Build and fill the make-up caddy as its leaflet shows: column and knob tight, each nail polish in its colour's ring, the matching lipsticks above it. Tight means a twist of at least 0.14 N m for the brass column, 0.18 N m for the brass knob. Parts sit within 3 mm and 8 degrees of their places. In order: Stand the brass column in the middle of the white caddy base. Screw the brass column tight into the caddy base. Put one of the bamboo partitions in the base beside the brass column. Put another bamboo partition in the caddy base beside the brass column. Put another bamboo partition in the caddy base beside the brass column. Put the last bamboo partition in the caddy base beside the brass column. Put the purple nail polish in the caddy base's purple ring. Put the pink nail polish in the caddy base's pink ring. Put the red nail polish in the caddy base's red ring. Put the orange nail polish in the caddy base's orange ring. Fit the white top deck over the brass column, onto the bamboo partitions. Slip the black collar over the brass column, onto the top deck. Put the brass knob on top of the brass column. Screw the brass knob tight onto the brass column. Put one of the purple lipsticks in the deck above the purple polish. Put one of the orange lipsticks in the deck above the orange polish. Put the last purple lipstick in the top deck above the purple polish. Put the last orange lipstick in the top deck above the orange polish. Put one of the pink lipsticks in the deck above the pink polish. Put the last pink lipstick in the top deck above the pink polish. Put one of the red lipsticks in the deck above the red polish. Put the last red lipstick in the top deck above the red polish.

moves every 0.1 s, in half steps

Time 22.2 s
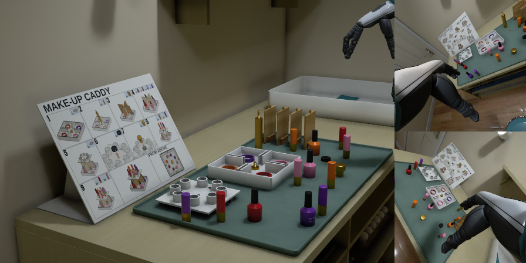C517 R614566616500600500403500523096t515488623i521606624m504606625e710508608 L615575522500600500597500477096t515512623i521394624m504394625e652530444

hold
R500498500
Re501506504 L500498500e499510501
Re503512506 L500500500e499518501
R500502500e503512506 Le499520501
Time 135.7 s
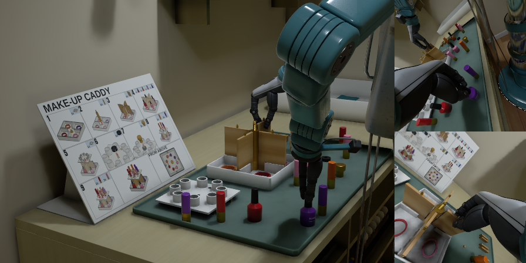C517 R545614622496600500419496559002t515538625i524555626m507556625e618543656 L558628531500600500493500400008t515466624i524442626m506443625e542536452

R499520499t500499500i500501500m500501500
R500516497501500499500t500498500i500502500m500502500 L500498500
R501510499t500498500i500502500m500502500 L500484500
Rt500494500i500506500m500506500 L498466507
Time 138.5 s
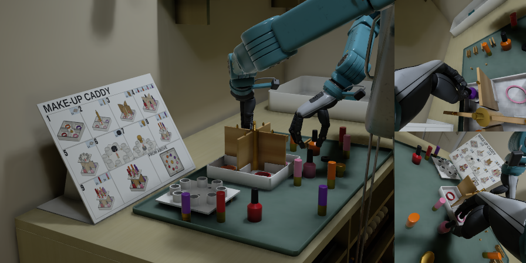C517 R574622602500600500400500506028t515525624i524569626m507569625e629546662 L534618628500600500493500400007t515466624i524442626m506444625e536547537

L500518500
Lt500496499i500503499m500501500
hold
hold
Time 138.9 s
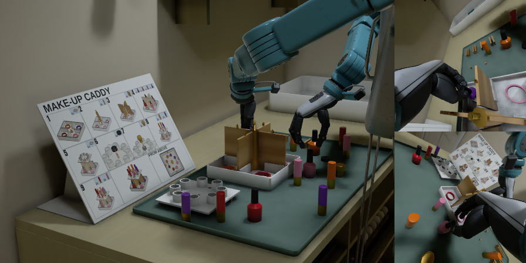C517 R574622602500600500400500506028t515525624i524569626m507569625e629546662 L534620628500600500493500400008t515466624i524442626m506444626e537548537

hold
R500518500t501505500i500494500m500495500 L496504501503500497500
R500534500 L494508503504500496500
R500534500i500494500m500495500 L497510503504500496500
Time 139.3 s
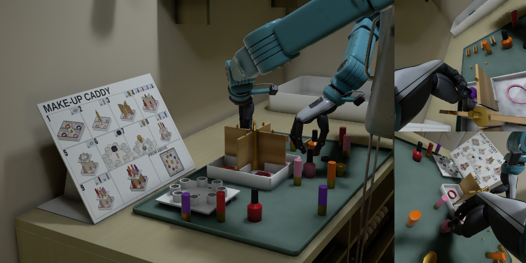C517 R573626603500600500400500506020t515529624i524564626m507565625e630548661 L534621629502600502493502400008t515466624i524442626m506444626e538549537

R501524501t500504500i500494500m500495500 L499508501
R500514500i500494500m500495500 L500508500
Rt500503500i500494499m500495500 L500508500
R500500500t500503500i500493499m500495500
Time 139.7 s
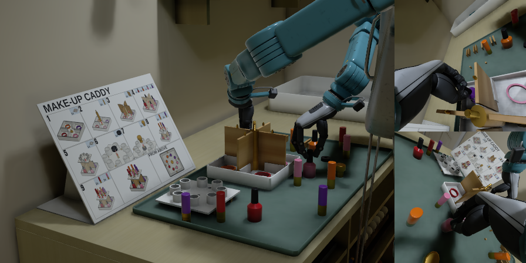C517 R573629602500600500400500506012t515532624i524558626m507560625e630549660 L533623629502600503493503400008t515466624i524442626m506444626e539550537

Rt500499500i500494500m500495500
Ri499500500m500497500
Rt500505499i499499499m500499499
Rt501509498i499499499m500499499
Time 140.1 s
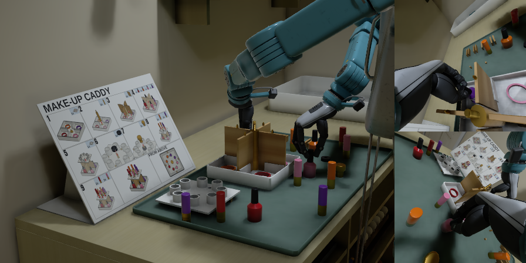C517 R574629603500600500400500506010t515531624i524556625m507557626e630549660 L533623629502600503493503400008t515466624i524442626m506444626e539550538

Rt501508498
Rt500505499
Ri499497499
Rm499497499 L500502500t501497499
L500506500t500499500i500501500m500501500
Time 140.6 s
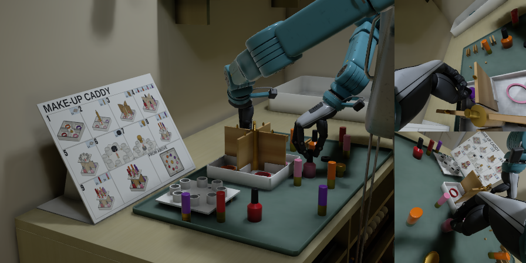C517 R574629603500600500400500506009t515533624i524556626m507558626e630549660 L533623629502600503493503400008t515466624i524442626m506444626e539550538

L501508501t500501500i500499500m500499500
L501506501t500501500i500498500m500498500
Lt500502500i500498500m500497500
L499504499t500502500i500497500m500497500
